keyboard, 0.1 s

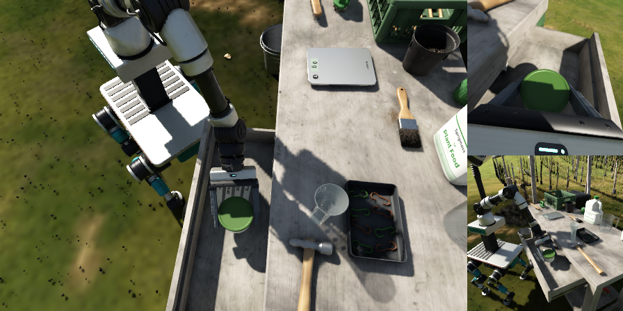R -39 843 218, 3 64 -77, -100 0 -3, 106. Camera 1638, -5 88 46, 100 6 0

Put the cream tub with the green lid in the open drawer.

> f9 s2 x5
